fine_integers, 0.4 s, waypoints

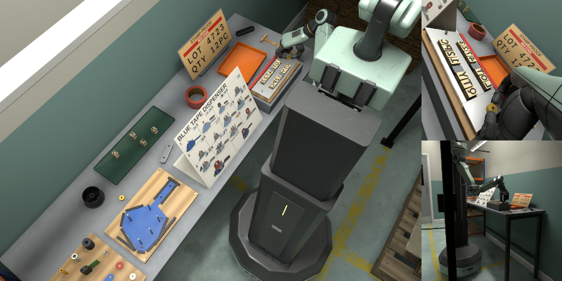R 490 356 938, 0 0 -100, -49 87 0, 6, tips 23 37 128, 24 73 129, 8 52 88, -13 49 78. Base. Camera -706 -65 2296, 40 30 -87, 57 -82 -2
49020,35605,93821,-7932,30369,44,627,2312,3732,12774,2409,7332,12897,817,5206,8757,-1335,4881,7758,0,0,0

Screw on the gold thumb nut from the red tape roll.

48985,35463,93847,1313,31372,40,0,2344,4689,12476,2509,6676,12703,820,5208,8047,-1334,4900,7281,3,-1,1
